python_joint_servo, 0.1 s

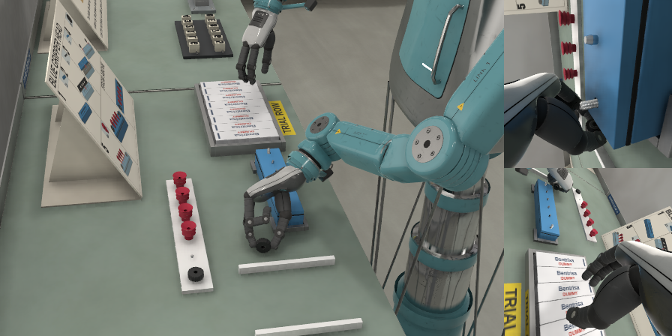R joints 6 74 -33 111 81 -36 -28, 355 -329 131, 0 0 -100, 67 74 0, 46, tips 15 16 124, 21 77 125, 4 77 125. L joints 33 11 -83 77 -21 -87 49, 428 125 21, 19 68 -71, -96 27 0, 12, tips 16 -27 125, 15 -64 126, 6 -44 65. Torso joints 477. Base. Camera 645 1083 805, -17 -82 -54, -98 18 3
right.servo_j([0.104, 1.296, -0.580, 1.934, 1.421, -0.626, -0.496])
right.gripper.move(0.046)
right.move_thumb(0.015, 0.016, 0.124)
right.move_index(0.021, 0.077, 0.125)
right.move_middle(0.004, 0.077, 0.125)
left.servo_j([0.576, 0.198, -1.443, 1.345, -0.367, -1.517, 0.858])
left.gripper.move(0.012)
left.move_thumb(0.016, -0.027, 0.125)
left.move_index(0.015, -0.064, 0.126)
left.move_middle(0.006, -0.044, 0.065)
torso.move(0.477)
base.move(0.000, 0.000, 0.000)

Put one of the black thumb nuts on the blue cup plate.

right.gripper.move(0.047)
left.servo_j([0.574, 0.191, -1.445, 1.330, -0.370, -1.510, 0.864])
left.gripper.move(0.000)
left.move_thumb(0.017, -0.034, 0.122)
left.move_index(0.016, -0.057, 0.124)
